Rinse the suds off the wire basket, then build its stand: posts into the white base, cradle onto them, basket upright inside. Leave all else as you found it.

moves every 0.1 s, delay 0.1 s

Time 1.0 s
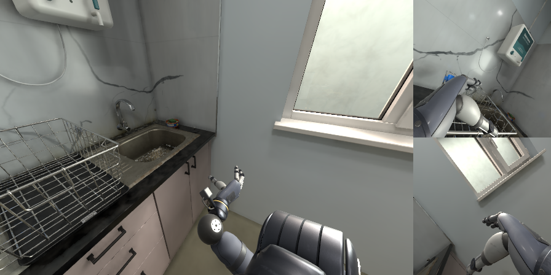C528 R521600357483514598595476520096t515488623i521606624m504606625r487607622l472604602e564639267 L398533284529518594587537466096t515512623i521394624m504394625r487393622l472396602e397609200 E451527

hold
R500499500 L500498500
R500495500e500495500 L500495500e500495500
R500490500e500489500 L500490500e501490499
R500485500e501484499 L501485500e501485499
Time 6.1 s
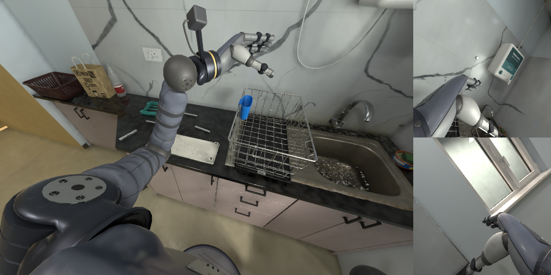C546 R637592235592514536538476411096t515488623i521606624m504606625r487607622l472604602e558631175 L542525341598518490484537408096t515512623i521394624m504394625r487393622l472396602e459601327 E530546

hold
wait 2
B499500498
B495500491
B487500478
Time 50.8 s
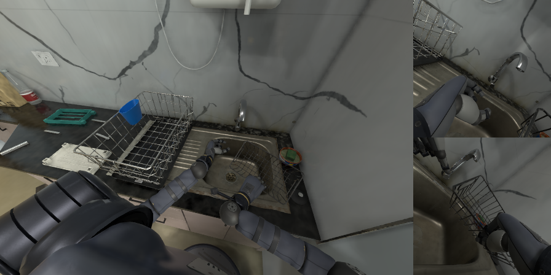C546 R558650318554577533544441567000t513549623i521546624m504553625r488547620l472550610e587619239 L527638365587531538537510408016t515474624i515430625m506457574r490460566l479461560e437632269 E530546

R492483505485502499500 L470472470503497495500t500502500i500499500m500500501
R484469498483497507500 L472472472502496494500i500499500r500500501
R481462490486492514500 L477476476501496494500
R480463485489489518500 L483482482501497496500
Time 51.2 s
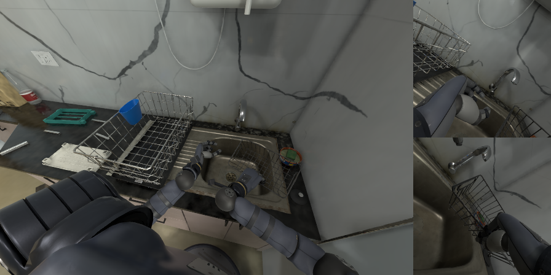C546 R555643319555582514546456577000t513549623i521546624m504553625r488547621l472550610e582619244 L514626351587524544542511410014t515474624i516432625m506457574r490460566l479461559e428630252 E530546

R481464483492487519500e508497499 L491490491501499498500
R481466484494487518500e508497499 L497497498
R485472487495489515500e507495502
R488479490496491512500e505496502
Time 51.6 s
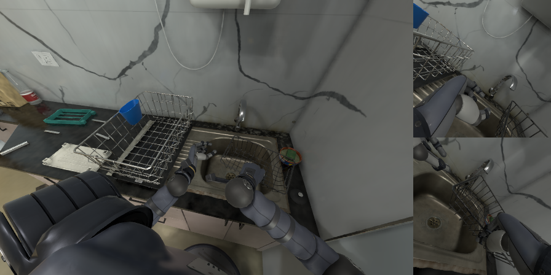C546 R545628312528596510539479590000t513549623i521546624m504553625r488547621l472550610e585618244 L509620347586520546545511411015t515474624i516432625m506457575r490460566l479461559e425628245 E530546

R493488494e502498501
R498496498500499502500e501500500
hold
L500500500
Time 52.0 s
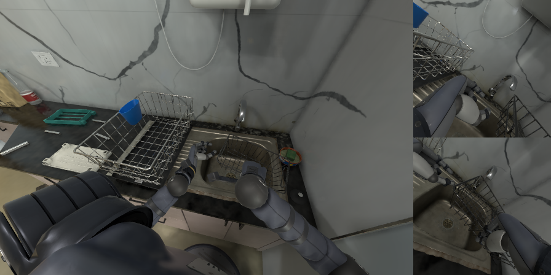C546 R542622309516598508533487594000t513549623i521546624m503553625r488547620l472550610e586617245 L509621347586520546545510411015t515474624i516432625m506457575r490460566l479461559e425628245 E530546

hold
hold
hold
B498500497
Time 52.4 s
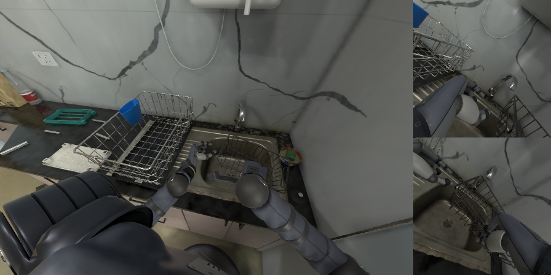C546 R542622309516598508533487594000t513549623i521546624m503553625r488547621l472550610e586617244 L509621347586520546545510411015t515474624i516432625m506457575r490460566l479461559e425628245 E530546

B493500492
B488500486
B484500479
L500499498 B479501472
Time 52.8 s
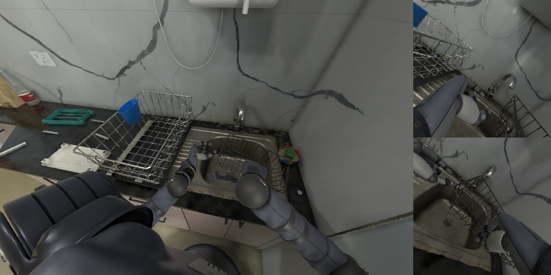C547 R542623309516598508533487594000t513549623i521546624m503553625r488547621l472550610e586617244 L509621347586520546545510411015t515474624i516431625m506457575r490460566l479461559e425628244 E530546

B474501466
B470501462
R500499498 B466502457
B462502451
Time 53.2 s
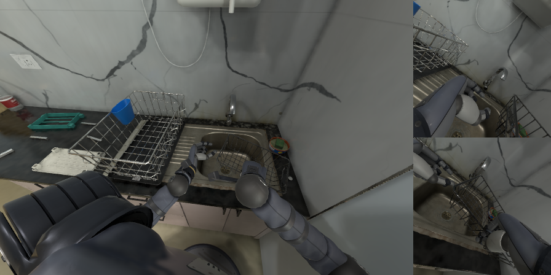C546 R542623309516598508533487594000t513549623i521546624m503553625r488547621l472550610e586617244 L509621347586520546545510411015t515474624i516431625m506457575r490460566l479461559e425628245 E530546

L500499498 B457503448
B453503445
L500499499 B450503441
B447504438
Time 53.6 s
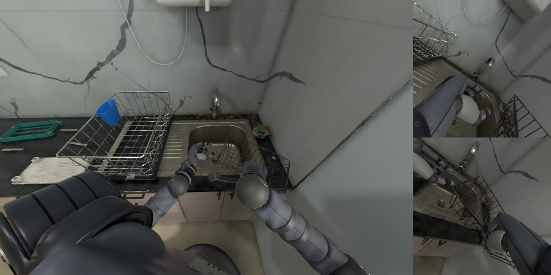C546 R542623309516598508533487594000t513549623i521546624m503553625r488547620l472550610e586617244 L509621347586520546545510411015t515474624i516431625m506457575r490460566l479461559e425628244 E530546

B444504433
B441505432
B438505429
B435505428
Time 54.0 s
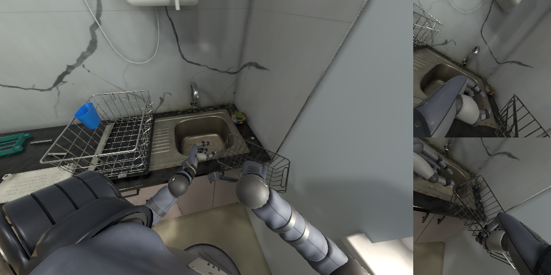C546 R542623309516598508533487594000t513549623i521546624m503553625r488547621l472550610e586617244 L509621347586520546545510411015t515474624i516431625m506457575r490460566l479461559e425628245 E530546

R499499499 B433505426
B432506423
B430506421
L500500500 B429506421
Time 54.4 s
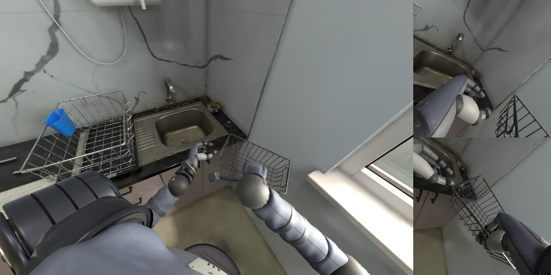C546 R542623309516598508533487594000t513549623i521546624m503553625r488547620l472550610e585617238 L509621347586520546545510411015t515474624i516431625m506457575r490460566l479461559e425628244 E530546

Rr501498499 B428506420
B427506418
R499499500 B427507418
B427507418
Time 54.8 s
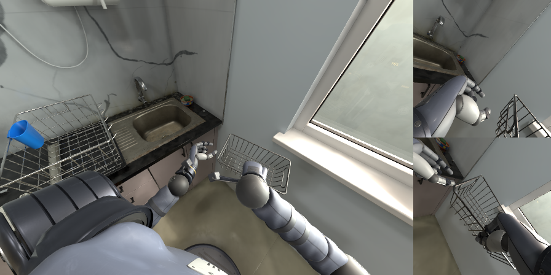C546 R542623309516598508533487594000t513549623i521546624m503553625r488547621l472550610e586617244 L510621347586520546545510411015t515474624i516431625m506457575r490460566l479461559e426628245 E530546

B428506420
B428506421
B429506420
Rl500499500 B430506421
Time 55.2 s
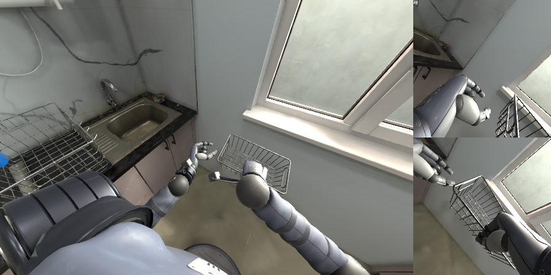C546 R542623309516598508533487594000t513549623i521546624m503553625r488547621l472550610e586617244 L510621347586520546545510411015t515474624i516431625m506457575r490460566l479461559e426628245 E530546

B432506424
B434506426
B436506430
B438505434
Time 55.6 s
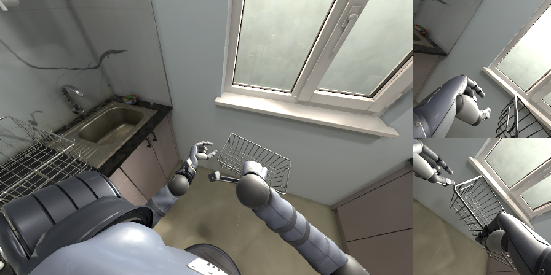C546 R542623309516598508533487593000t513549623i521546624m503553625r488547621l472550610e586617244 L510621347586520546545511411015t515474624i516431625m506457575r490460566l479461559e426628245 E530546

B441504438
B444504440
R499499501 B447504443
L499500501 B450503448
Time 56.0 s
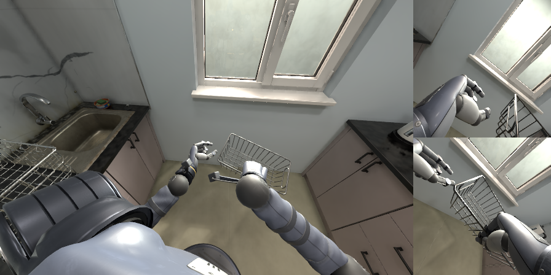C546 R542623309516598508533487593000t513549623i521546624m504553625r488547621l472550610e586617244 L510620347586520546545510411015t515474624i516431625m506457575r490460566l479461559e426628245 E530546

B454503454
R499500501 B458502457
B461502462
B465501467
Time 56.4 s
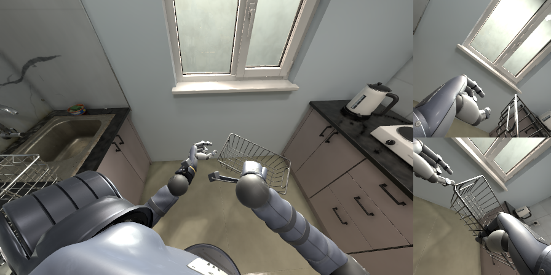C546 R542622309516598508533487593000t513549623i521546624m504553625r488547621l472549610e586617245 L509620347586520546545511411015t515474624i516431625m506457575r490460566l479461559e426628245 E530546

B470501472
B475501476
L500501501 B479500481
R500500502 B483500486
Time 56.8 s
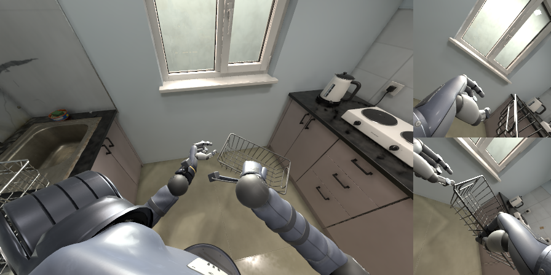C546 R542622309516598508533487593000t513549623i521546624m504553625r488547620l472549610e586617245 L510620347586520546545511411015t515474624i516431625m506457575r490460566l479461559e426628246 E530546

R499499501 L499501501 B487500489
L499500500 B492500492
hold
B497500502
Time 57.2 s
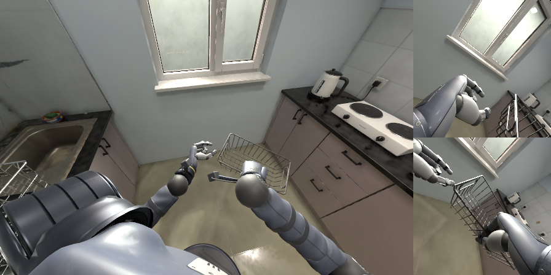C546 R542622309516598508533487593000t513549623i521546624m504553625r488547621l472549610e586617245 L509620347586520546545510411015t515474624i516431625m506457575r490460566l479461559e426628245 E530546

B490500510
B482500521
R497498497r500498499 L497498496 B474499534
L496498497 B467499545
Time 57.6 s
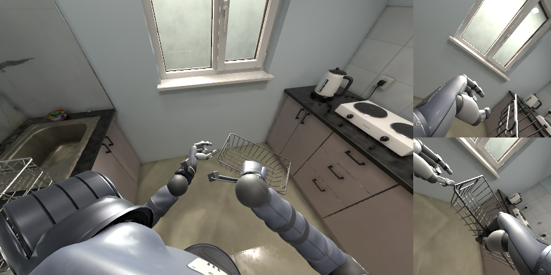C547 R541623309515599508533488594000t513549623i521546624m504553625r488547621l472549610e585617243 L509621346586520546545510411015t515474624i516431625m506457575r490460566l479461559e425628244 E530546

B461498553
R499499499 B455497561
B449496568
B444495572
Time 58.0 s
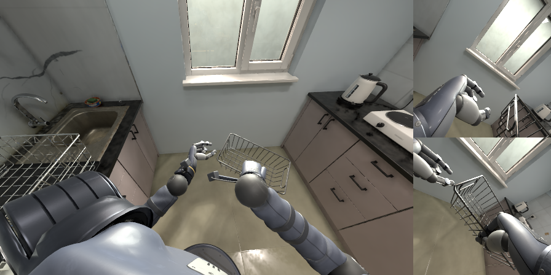C547 R541623309516598508533487594000t513549623i521546624m503553625r488547620l472549610e585617244 L509621347586520546545510411015t515474624i516431625m506457575r490460566l479461559e425628244 E530546

R498498498 L498498497 B440495575
L499499498 B437494577
R501499499501499500500 B436494580
B434493580
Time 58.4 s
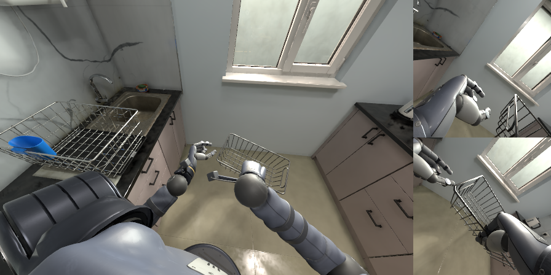C546 R541623310516598508533487594000t513549623i521546624m503553625r488547620l472549610e586617244 L509621347587520546545510411015t515474624i516431625m506457575r490460566l479461559e425628244 E530546

B434494578
B434494576
B436494574
B439494571
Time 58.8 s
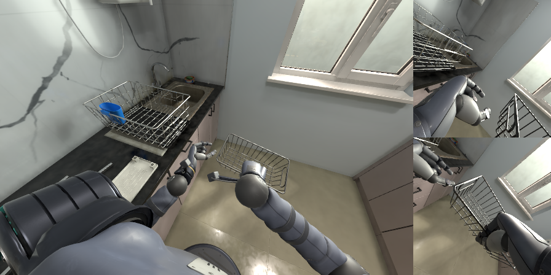C546 R541622310516598508532487594000t513549623i521546624m503553625r488547620l472549610e586617244 L509621347587520546545510411015t515474624i516431625m506457575r490460566l479461559e425628245 E530546

B442495566
B446495560
B451496555
B457496548
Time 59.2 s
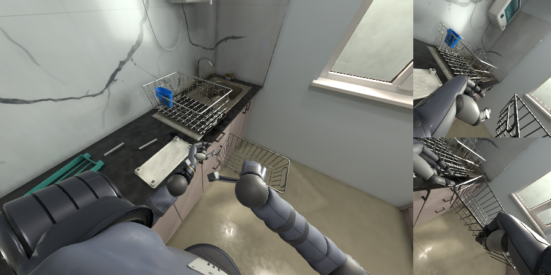C546 R541622310516598508532487594000t513549623i521546624m503553625r488547620l472549610e586617244 L509621347587520546545510411015t515474624i516431625m506457575r490460566l479461559e425628245 E530546

B464497541
R502500501 L502501501 B471498531
B478498521
R503500500500501500500 L503500501 B485498513
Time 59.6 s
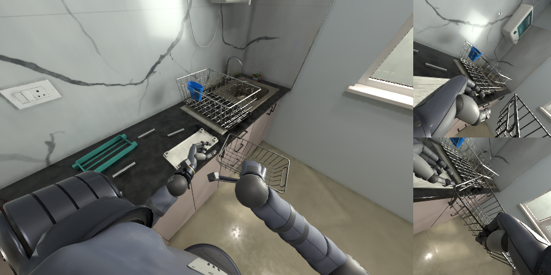C546 R542622310516598509532487594000t513549623i521546624m503553625r488547620l472549610e587617245 L509621347587520546545510411015t515474624i516431625m506457575r490460566l479461559e426628245 E530546

L503500501 B492498505
hold
hold
hold
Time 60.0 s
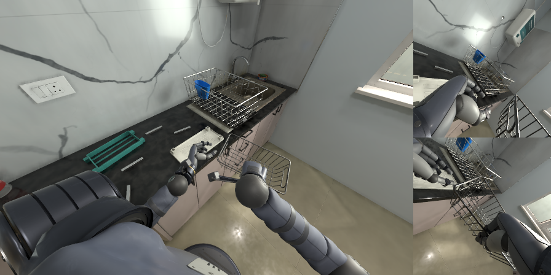C546 R542622309516598508533487593000t513549623i521546624m503553625r488547620l472549610e586617245 L509620347587520546545510411015t515474624i516431625m506457575r490460566l479461559e426628245 E530546

hold
hold
hold
hold
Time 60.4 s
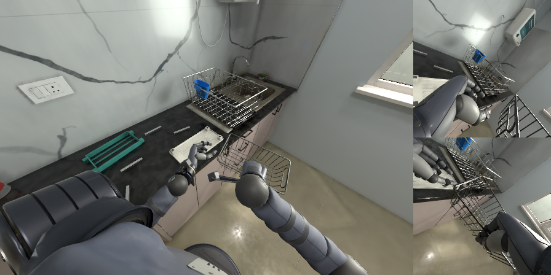C546 R542622309516598508533487593000t513549623i521546624m503553625r488547620l472549610e586617244 L509621347586520546545510411015t515474624i516431625m506457575r490460566l479461559e426628245 E530546

hold
Rl499500500
B500500500
B502500504
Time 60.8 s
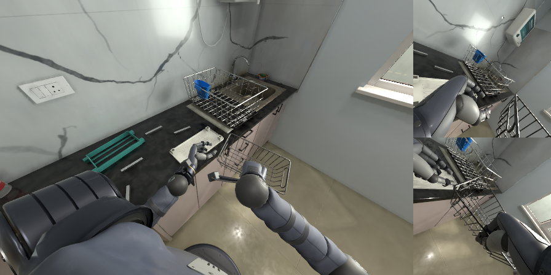C546 R542622309516598508533487594000t513549623i521546624m503553625r488547620l472549610e586617244 L509621347586520546545510411015t515474624i516431625m506457575r490460566l479461559e426628245 E530546

B506500516
B512500533
L499501501 B517501550
R499500502 B522501564
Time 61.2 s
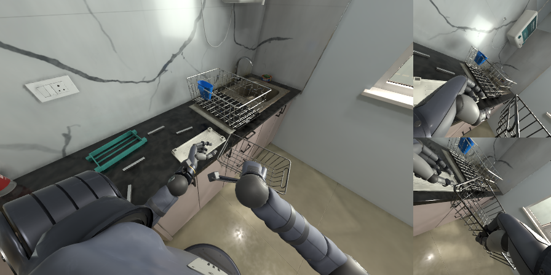C546 R542622310516598508533487593000t513549623i521546624m503553625r488547620l472550610e586617245 L509620347586520546545511411015t515474624i516431625m506457575r490460566l479461559e426628246 E530546

B525502573
R499500501 L499500501 B527503579
B527503580
R499499500l501500500 B526503574
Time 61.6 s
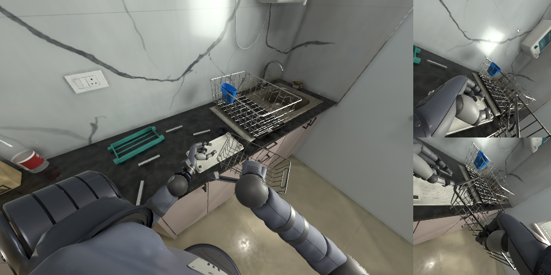C546 R541623310516598508533487593000t513549623i521546624m503553625r488547620l472550610e585617245 L509621347586520546545510411015t515474624i516431625m506457575r490460566l479461559e425628245 E530546

B523503565
B519502553
Rl499500500 B514502537
L501499498 B508501520
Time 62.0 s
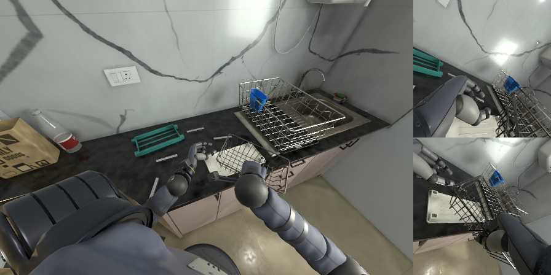C547 R541623309516598508533487594000t513549623i521546624m503553625r488547620l473550610e586617244 L509621347587520546545510411015t515474624i516431625m506457575r490460566l479461559e425628244 E530546

R501499498
L501499498
hold
hold
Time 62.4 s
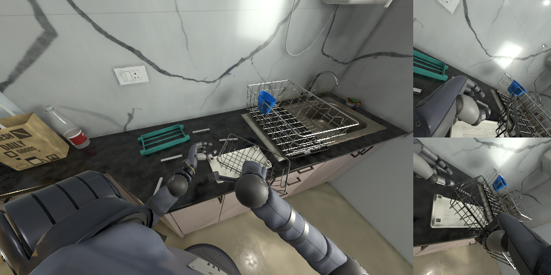C546 R542623309516598508533487594000t513549623i521546624m503553625r488547620l472550610e586617244 L509621347587520546545510411015t515474624i516431625m506457575r490460566l479461559e426628244 E530546

L500500501
hold
R500499499
hold
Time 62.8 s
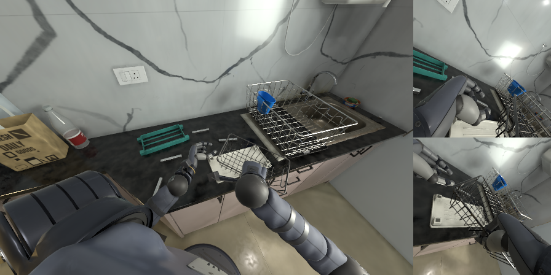C546 R542623309516598508533487594000t513549623i521546624m503553625r488547620l472550610e586617244 L509621347586520546545510411015t515474624i516431625m506457575r490460566l479461559e426628245 E530546

hold
hold
R512504498498496501500 L502510510496500506500t500499500i500501500
R525508496496492503500 L506519522491500512500t500494499i500505499m500500498r500500498l500500499
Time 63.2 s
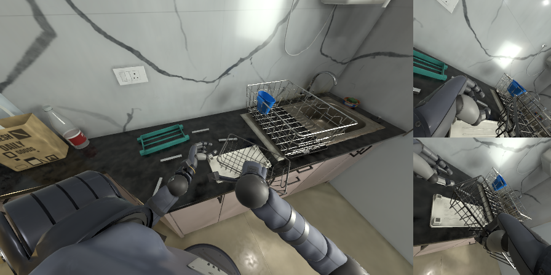C546 R542622309516598508533487593000t513549623i521546624m503553625r488547620l472550610e586617244 L509621347586520546545510411015t515474624i516431625m506457575r490460566l479461559e426628245 E530546

R537512495494489505500 L511526531488501516500t500499500i500501500m500499500r500500499l500500501
R544513494495487506500 L513529537487502519500t500494499i500505499m500500499r500500499l500500499
R548512492497486506500 L515528541487503520500t500500501i499500500m500500501r500500501l500500501
R548509490500486507500 L518524543488505519500t500495499i500505499m500500498r500500499l500500499e513487571
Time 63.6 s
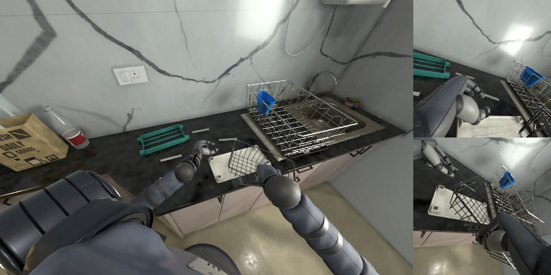C546 R556627307508600502518496598000t513549623i521546624m503553625r488547620l472550610e600616231 L513632359580546540542506409011t515471624i516434625m506456574r490460565l479461559e423627269 E530546

R548505489502486506500 L521519544490507518500t500504501i500497501m500500501r500500501l500500501e519483567
R548503489504487505500 L523514545492509516500i500497501e525482560
R548500489507488504500 L525509546494510514500e530481553
R548497489508489503500 L526505547496510512500e534479547
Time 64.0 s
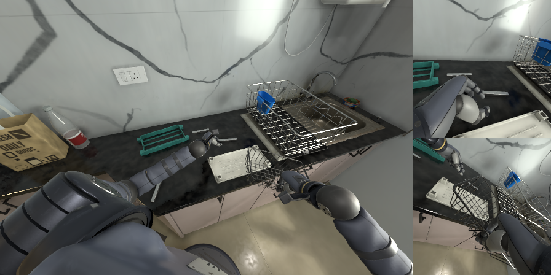C546 R577631303499600504497496600000t513549623i521546624m503553625r488547620l472550610e616607209 L522643378567571523531501405011t515472624i516434625m506457574r490460566l478461559e431621298 E530546

R547494489509491501500 L527504543497510509500
R546492489510492499500 L525506537498509507500
R544489489510493497500 L517515523499506504500
R541487490510495496500l501498499 L509522508
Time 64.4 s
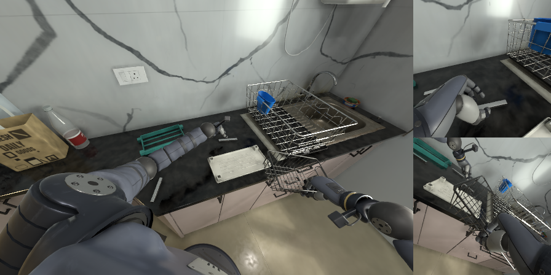C546 R598629298496599516482483597000t513549623i521546624m503553625r488547620l472550610e625594190 L532646397557581509517499401013t515473624i515433625m506457574r490460566l478461560e446612316 E530546

R533489491509496496500 L504516500
R525491493507497497500 L501505498
R514495496
R504498499501500499500
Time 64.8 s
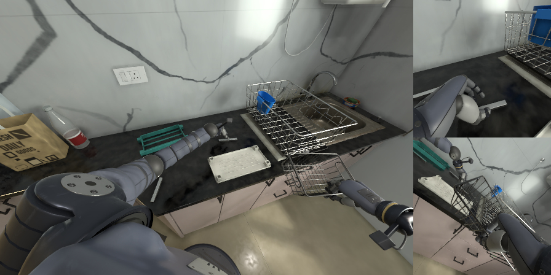C546 R613624295500596529475472593000t513549623i521546624m503553625r488547620l473549609e628584180 L535652399557582508515499401013t515473625i515433625m506457574r490460566l478461560e451612317 E530546

hold
L500500500
hold
hold
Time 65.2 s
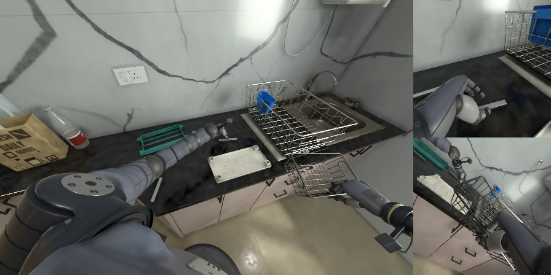C546 R615624295501596529475472593000t513549623i521546624m503553625r488547620l473549609e628583179 L535652399557582508515499401013t515473625i515433625m506457574r490460566l478461560e451612316 E530546

R504497498t503511496i500497499 L503506500501503500500
R508495496t503512495i500496499 L506513501501505500500t500495500i500504500
R510495494m501495498l499500500 L504518500500504500500t500494500i500505500
R510495494t503512495 L501519500t500494500i500505500
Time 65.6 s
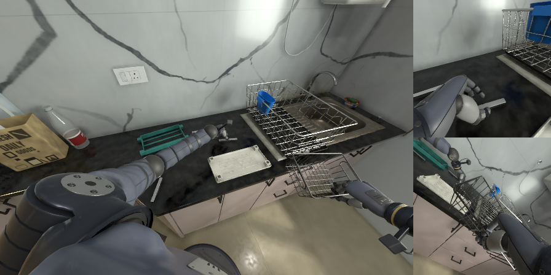C546 R616623294501596529475472593000t513549623i521547624m504553625r488547620l473548609e628581179 L536655399557582506511500401012t515472625i515433625m506457574r490460566l478461560e452612316 E530546

R510495494i499497499 L500513500t500495500i500505500
R508495495 Lt500495500i500505500
R505497497 Lt500495500i501505500
R502498499i499495498 Lt500497499i501504499
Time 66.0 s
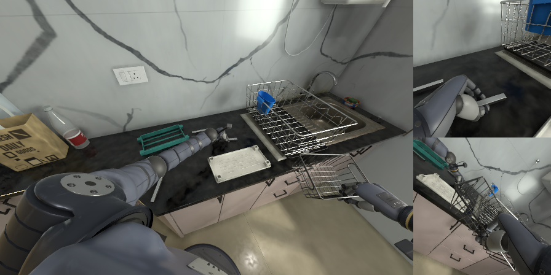C546 R621621291501596529475472593000t514550623i521547625m504553625r488546620l473549609e629578176 L537661399557582505509500400003t515466625i515439626m506457574r490460566l478461560e453613316 E530546

Lt501491496i502510496m500500498r500500498l501500498
L499501500t501484494i502516494m500500497r500500497
Rt503512495 Lt502483494i503516494m500500497r500500497l501500497
L499498500t502483494m500500497r500500497
